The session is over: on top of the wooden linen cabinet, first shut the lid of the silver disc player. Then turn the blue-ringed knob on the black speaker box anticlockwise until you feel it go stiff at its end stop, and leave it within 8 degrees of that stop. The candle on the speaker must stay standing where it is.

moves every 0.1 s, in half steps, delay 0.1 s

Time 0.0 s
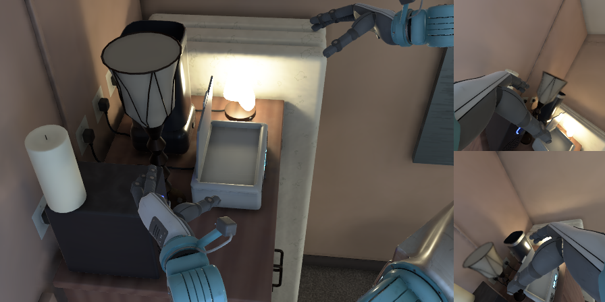C542 R544626470409540493494504600096t515488623i521606624m504606625e640638489 L479655400528531591591522465096t515512623i521394624m504394625e499716326

hold
R495506504504498498500 L501502502499500503500
R484514509508494494500 L502504504496500506500
R468532521517488488500 L501510506493502514500
R451550532525482483500 L502516510488502523500
R439562540530478478500 L503524516482502529500
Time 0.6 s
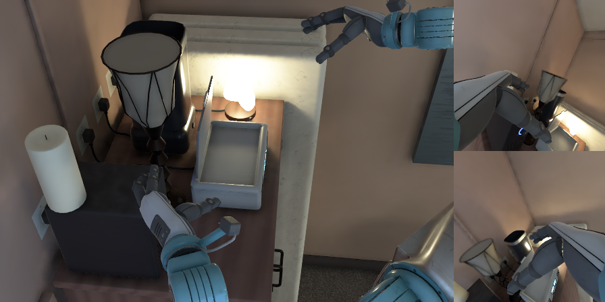C542 R539631473412546491487495599096t515488623i521606624m504606625e639640490 L479656400526536590589528463096t515512623i521394624m504394625e499715326

R431568543535476474500 L504530520478504536500
R428570544536474473500 L504532520475504539500
R426572545537474475500 L504534520476504541500
R426574545539474474500 L503536523474504542500
R428574544539474474500 L501536523474504542500
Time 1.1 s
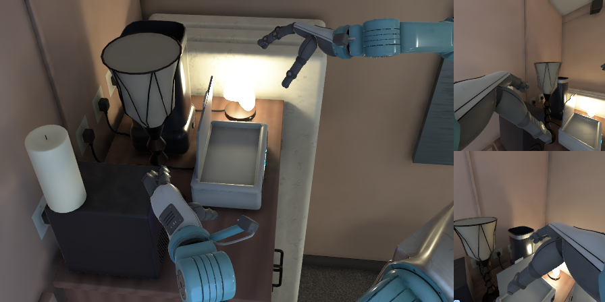C542 R519653486430571492458469585096t515488623i521606624m504606625e630649491 L480667406510563577572549451096t515512623i521394624m504394625e499713323

R428572544537474475500 L500538526472506541500
R426574545536474473500 L499538527472506541500
R425574543538474473500 L499538527474506540500
R426574541539474474500 L499536527475506539500
R430570539537474475500 L498534525476504535500
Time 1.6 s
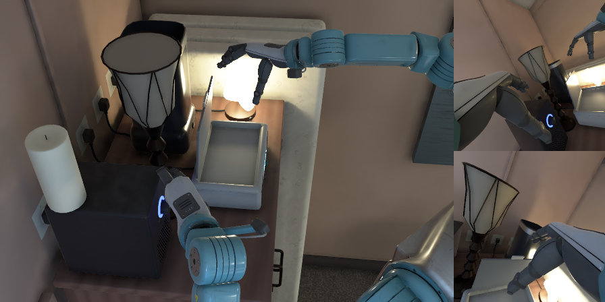C542 R500673498450587504431457558096t515488623i521606624m504606625e614654486 L479677412486579559549558434096t515512623i521394624m504394625e497708319

R433566538534476477500 L498528520480504528500
R446552532528482484500 L500520515485504522500
R463536520519488489500 L500512511491502515500
R481520511510494493500 L500506504495502509500
L501502502
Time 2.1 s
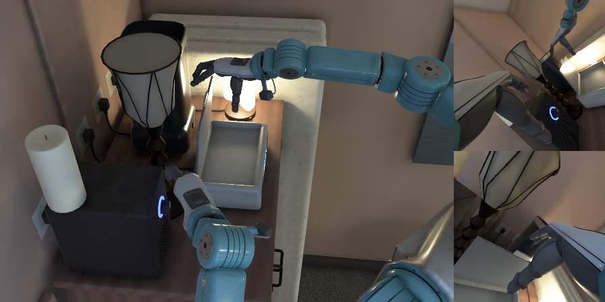C542 R489686505462591517417458538096t515488623i521606624m504606625e599661475 L478682416473582549536557426096t515512623i521394624m504394625e495703318

R498500501
hold
hold
R497506499 L499504503497500503500t500494501i500506501m500506500
R497516499 L500508504494500507500t500489501i500511501m500512500
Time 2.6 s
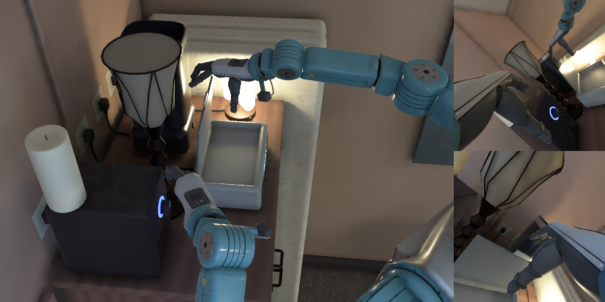C542 R489686505462591517417458538096t515488623i521606624m504606625e598661475 L478683416472582549536556426096t515512623i521395624m504394625e495703318

R497532499501500497500 L500514511490502513500t500488501i500512501m500512500
R499548498500500496500 L499520518485502522500t500488500i500512500m500512500
R509554496498500496500 L499524522481504528500t500488500i500511500m500512500
R524550496498500496500 L498526525480504528500t500488500i500511500m500512500
R546540495498500496500 L499528527480504530500t500488500i500511500m500512500
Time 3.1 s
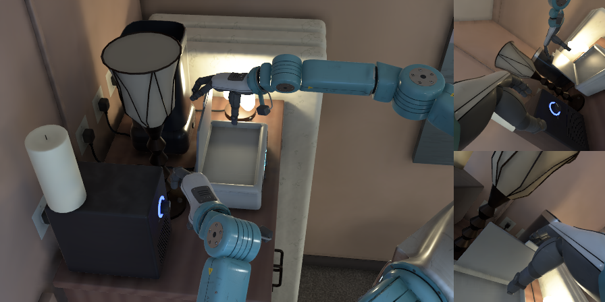C542 R490698504464592517416461538096t515488623i521606624m504606625e600665478 L477688420457582538523551417060t515491624i521416626m504416625e492697319

R565532494 L500528524479504531500t500499500i500502500m500503500
R577528491497500497500 L501528523479506531500t500489499i500507499m500503499
R577530491 L501526523479506531500t500499500i500503500m500503500
R572536490498498496500 L500528524480504530500t500497500i500505500m500505500
R568544490 L498528525480504530500t500497500m500501500
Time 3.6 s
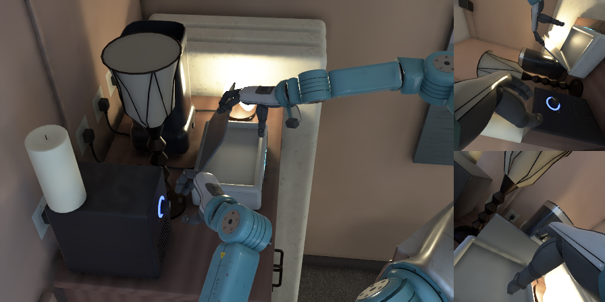C542 R509706502466593516415463538096t515488623i521606624m504606625e619666491 L476695426436572526506538408044t515483624i521424625m504423625e490700328

R561550491498500496500 L500528524479504531500t501481497i500512498m500505499
R556558493 L501528523479502533500t500499500i500501500m500501500
R548562495498500496500 L501528522479502533500i500497500
R541566495498500494500 L501528522479502531500
R531564495 L501528522480502530500
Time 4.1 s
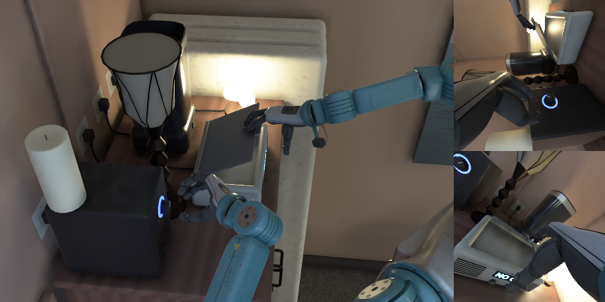C542 R523721500469594515414465539096t515488623i521606624m504607625e631674496 L475702432417554515495520402039t515480624i521426625m504425625e490705338

R523560497 L501528522481502532500t500501500
R514552498499500498500 L500528520479502533500
R508542499 L502528519479500531500
R504534500499500498500 L502530519480498530500
R504530498 L502530519480498530500
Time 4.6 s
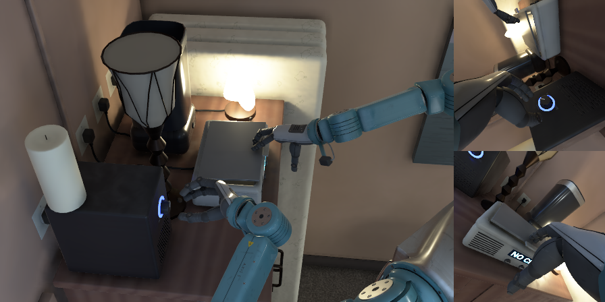C542 R527733500470594514414466539096t515488623i521606624m504607625e633680496 L475708437406532508492501400040t515481624i521425625m504425625e491710344

R502534499 L501532517479498531500
R500538500m500496502 L501532517479496531500
R499540503i500497501m501494502 L499532518478496529500
R499540503i500495502m501491503 L499530518479494527500
R499538503m501489503 L497524514483494521500
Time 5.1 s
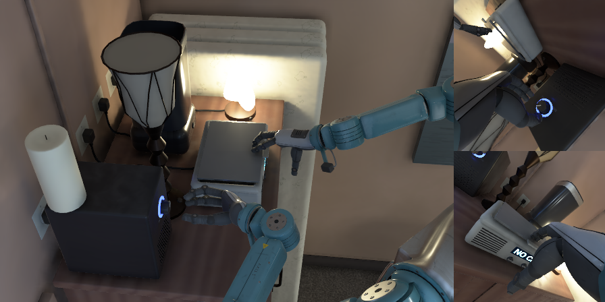C542 R528736500466593516415462538096t515488623i521610623m504613623e634685496 L476715440400503500499479402040t515481624i521425625m504425625e495716353

Ri501493503m501488503 L498518510489496514500
Rm501487504 L496512506492498508500
R499532503493500488500i501492503m501485504
Ri500492503m501484504 L495502504500500500500
Ri500491503m500484503
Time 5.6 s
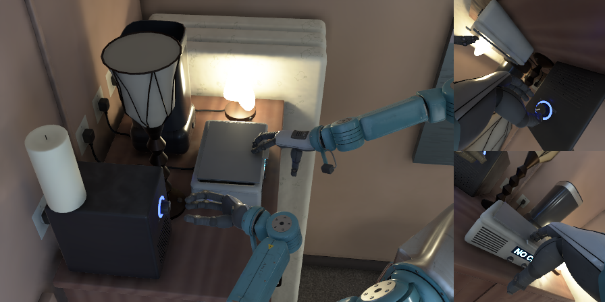C542 R527736500465592516416461538096t515488623i521608623m504612624e635686496 L476717441400496498503473404040t515481624i521425625m504425625e496717355

Rm500483503
Ri500491503m500482503
Rm501482503 L495502504
Rm501481503 L494504507
Ri500491503m501480503 L492504508
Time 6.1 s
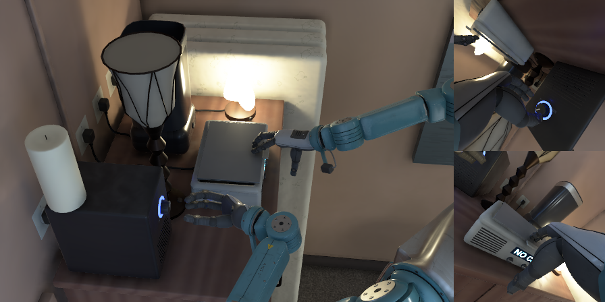C542 R527736500465592516416461538096t515488623i521607624m504610624e635686496 L476718441400496498503473404040t515481624i521425625m504425625e496717355

R502534499
Rm500479503
hold
Rm501479503
R504528500m501478503 L493500503
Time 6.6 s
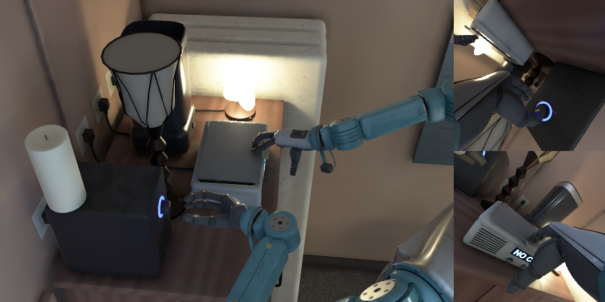C542 R527736500465592516416461538096t515488623i521605624m504609625e635685496 L475718442400496498503473404040t515481624i521425625m504425625e496717355

R504516500 L485498505
R507492497i501493502m501478502 L474496505500502500500
R514462492 L467494504
R527438486i500498501 L464492503
R538420477i500507498m500505500 L464494503500502500500
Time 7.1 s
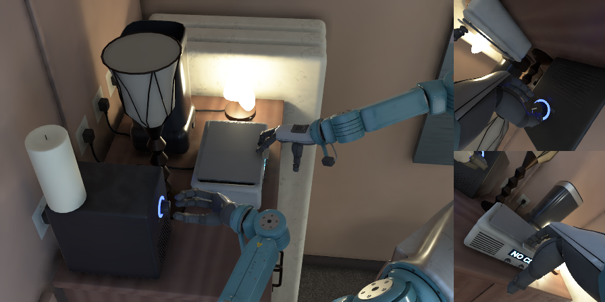C542 R529730499469594514414466539089t515488623i522596627m505589627e635681497 L469717443400496499502473404040t515481624i521425625m504425625e495715354

R547422469i500509497m499516499 L470496502t500495500i500505500m500505500
R551428467i500507498m499517498 L478498501t500489500i500510500m500511500
R546442471 L487500501t500489500i500511500m500512500
R533462481 Lt500498500i500501500m500501500
R519480488 Lt501492498i500503499m500499499
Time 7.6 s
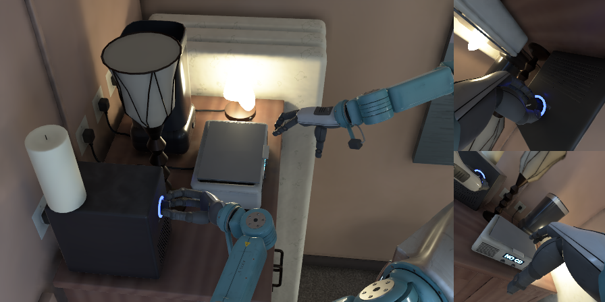C542 R541712491470594514414467539096t515488623i522606624m504605625e645669499 L464716443400496500501473404025t515474625i521433626m504435626e493713352

R505490496 Lt501486495i499507497m500501498
Lt501484495i499509497m500503498
Lt501484495i499511497m500504499
Lt501485496
hold
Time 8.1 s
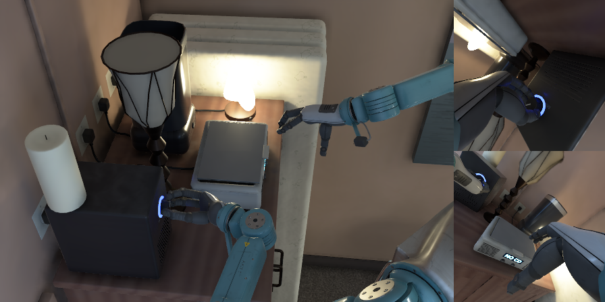C542 R542710491470595514414467539096t515488623i522606624m504606625e647668499 L463716443400496500501473404023t515472624i521433625m504435624e493713352

Lt501484496
R498502501
hold
hold
hold
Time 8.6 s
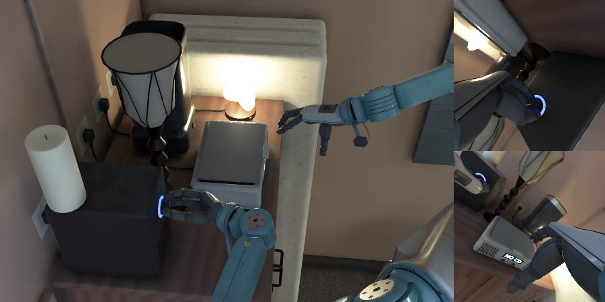C542 R542710491470595514414467539096t515488623i522606624m504606625e647668499 L463716443400496500501473404023t515472624i521433625m504435624e493713352

L501500502526500495500
L499500503555500491500e513520484
L499498503580500489500
L499498503597500488500
L499498503606500487500e541552500
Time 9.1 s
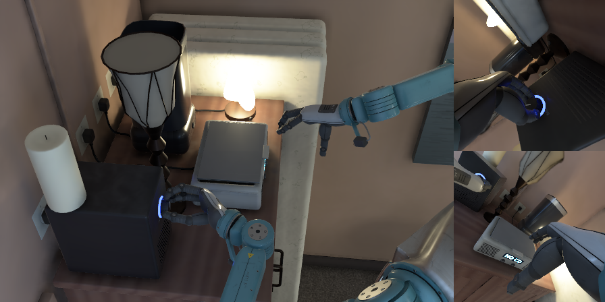C542 R542710490470595514414467539096t515488623i522606624m504606625e647668499 L463716443400504500501527404023t514473624i521434625m504435624e498720349

L500498500607500486500
L500498500607500486500e543544529
L500498500607500486500
L500498500607500486500t504484496i500509498
L499500498607500486500
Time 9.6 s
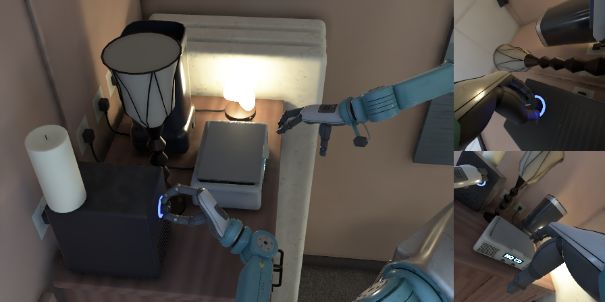C542 R542710491470595514414467539096t515488623i522606624m504606625e647668499 L463716443401513509510594468023t513473624i521434625m504435624e510732357

L499500498607500486500
L500500500607500484500e541510574
L500500500607500484500
L498500501605500485500t505484495
L500500500592500486500
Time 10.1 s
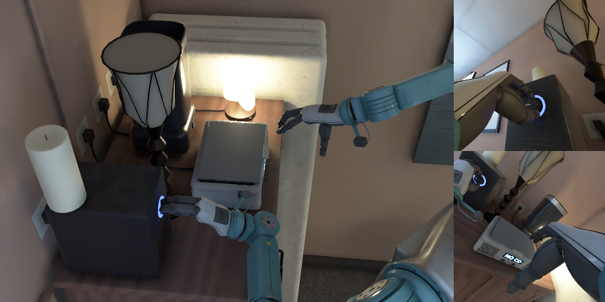C542 R542710491470595514414467539096t515488623i522606624m504606625e647668499 L463716443403510522522578559023t513472624i521433625m504434625e521735375

L500500500576500489500
L498500501555500491500
L498500501536500493500
L498500501526500495500
L499500503524500496500
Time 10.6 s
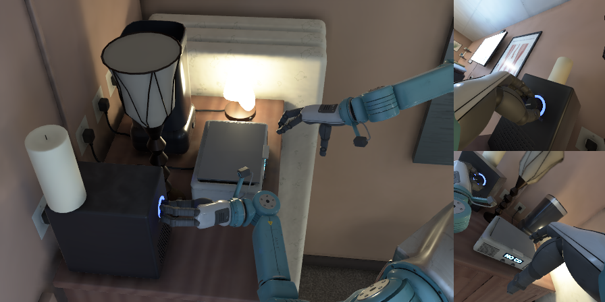C542 R542710491470595514414467539096t515488623i522606624m504606625e647668499 L463716443403505526525541588023t514472624i521433625m504434625e526734383

L499500503526500495500
L500500500524502494500
L500500500514502496500t506485496i499510497m500505498
hold
hold
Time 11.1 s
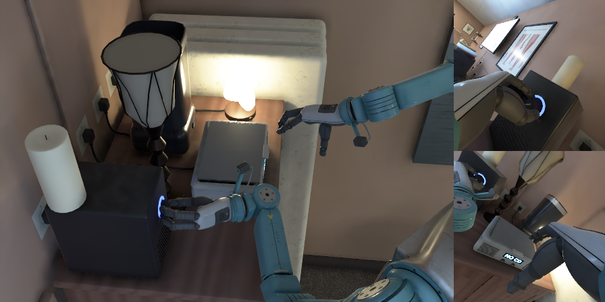C542 R542710491470595514414467539096t515488623i522606624m504606625e647668499 L463716443404503526526526593023t513472624i522433625m504434624e528733385

hold
hold
Lt508484496
L504498498502500499500
hold
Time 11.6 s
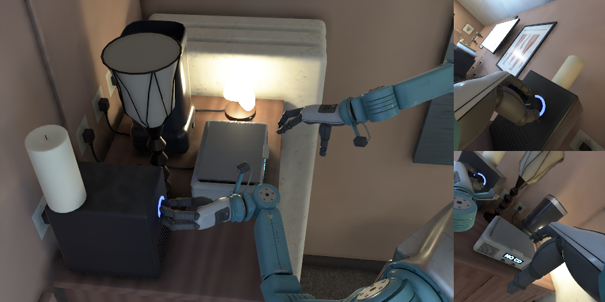C542 R542710491470595514414467539096t515488623i522606624m504606625e647668499 L464716443404504526526526593023t513472624i522434625m504434624e528733384

hold
hold
L506498498t506488497i499508498m500503499
Lt502496499i500503499m500501499
L508498499t500501500i500499500m500499500
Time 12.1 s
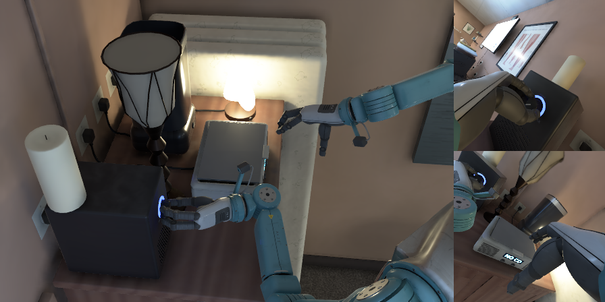C542 R542711491470595514414467539096t515488623i522606624m504606625e647668499 L464716443404504526527526593023t514472624i522433625m504434624e528733384

L510498498t500501500i500499500m500498500
L514500498t500501500i500498500m500498500
L521500498t500502500i500497500m500497500
L539500494t500506500i500494500m500494500
L560500492t501512500i500489500m500489501
